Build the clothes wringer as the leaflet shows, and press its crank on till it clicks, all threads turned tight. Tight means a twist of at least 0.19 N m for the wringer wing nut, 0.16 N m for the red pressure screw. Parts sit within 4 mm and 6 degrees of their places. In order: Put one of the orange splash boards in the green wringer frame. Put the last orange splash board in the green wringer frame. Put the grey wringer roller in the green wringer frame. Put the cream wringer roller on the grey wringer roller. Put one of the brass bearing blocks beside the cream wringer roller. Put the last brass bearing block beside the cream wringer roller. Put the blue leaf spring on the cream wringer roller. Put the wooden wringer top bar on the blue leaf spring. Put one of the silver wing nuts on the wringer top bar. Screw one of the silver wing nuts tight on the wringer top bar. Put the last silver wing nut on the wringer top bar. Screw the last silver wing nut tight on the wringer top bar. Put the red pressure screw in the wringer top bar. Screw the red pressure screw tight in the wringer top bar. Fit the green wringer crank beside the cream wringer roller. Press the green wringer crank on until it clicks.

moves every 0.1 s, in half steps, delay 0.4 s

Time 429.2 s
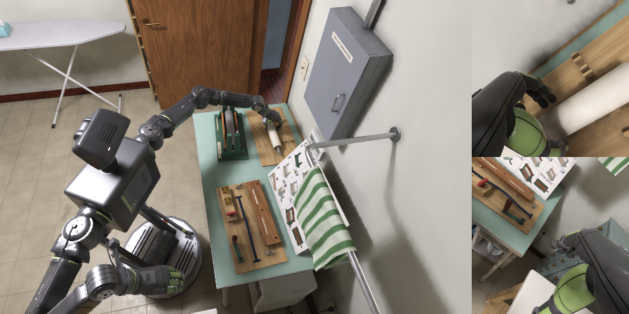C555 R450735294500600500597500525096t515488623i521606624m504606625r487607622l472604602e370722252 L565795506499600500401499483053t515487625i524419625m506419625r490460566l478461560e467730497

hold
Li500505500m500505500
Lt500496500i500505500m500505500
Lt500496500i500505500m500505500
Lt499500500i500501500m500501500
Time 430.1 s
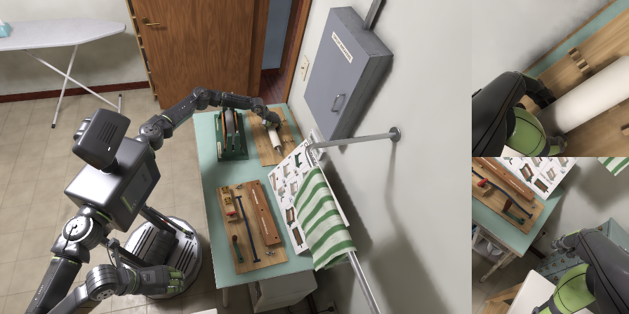C555 R450735294500600500597500525096t515488623i521606624m504606625r487607622l472604602e370722252 L565799506499600500401499483042t515482625i524425626m506425626r490460566l478461560e468731497

Lt503466489i498519495m499519494r500500497l501500497
Lr500500497l500500498
Lr500500497l500500498
L498496499
L496476498r500499497l500499498e493486506
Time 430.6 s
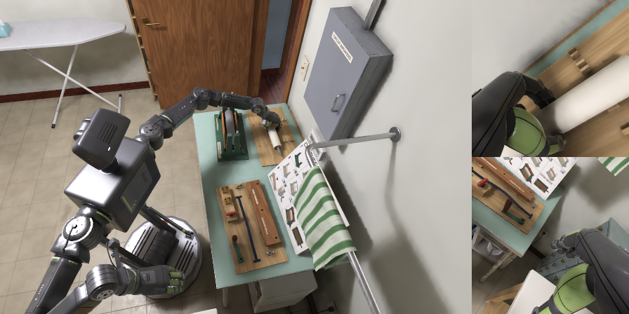C555 R450735294500600500597500525096t515488623i521606624m504606625r487607622l472604602e370722252 L565799506499600500401499483038t515479624i523426625m506426625r490460563l479461557e468731497

L490454498e486478513
L473428497
L450416494500502500500r500499499l500499498
L431406493500504500500
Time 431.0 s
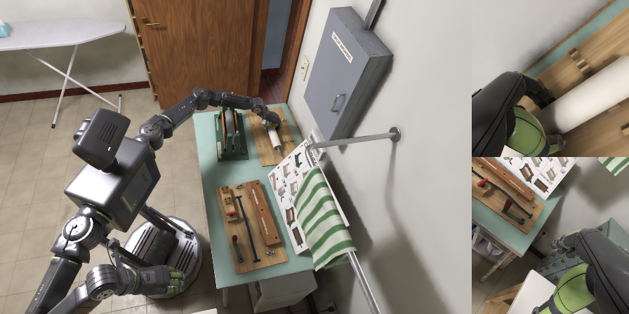C555 R450735294500600500597500525096t515488623i521606624m504606625r487607622l472604602e370722252 L565799506499600500401499483038t515480624i523426625m506426626r490460560l479460554e468731497

L420406490500504500500
L413404489498504499500r499499499
L413402489498504499500
L413402489500504500500
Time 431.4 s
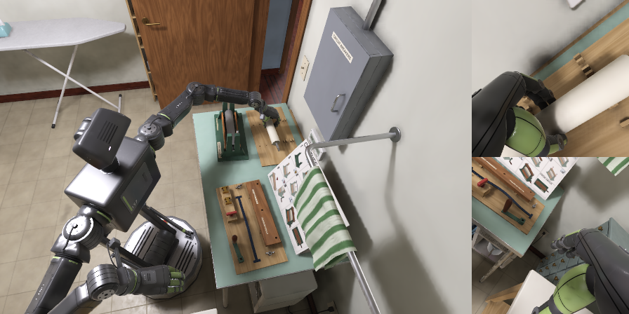C555 R450735295500600500597500525096t515488623i521606624m504606625r487607622l472604602e370722252 L559786505499600500401499484038t515480625i523427625m506427626r490459557l478459552e460726502

L411404488499504502500
L411404488499506502500e444514509
L411408488e449516507
L407428489500504500500e448520504
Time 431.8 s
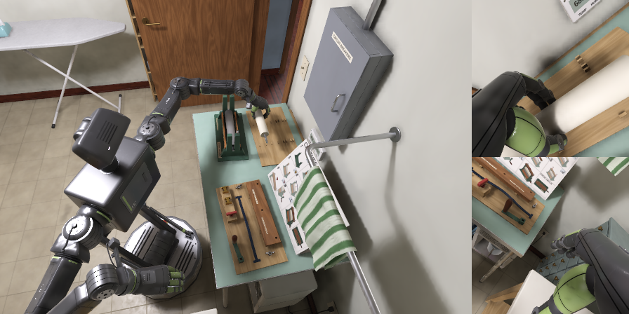C555 R450735295500600500597500525096t515488623i521606624m504606625r487607622l472604602e370722252 L542767504500600500401500486038t515480625i523427625m506427626r490458556l478459551e442726509

L407456489499506502500
L423492491
L443518491
L470520494
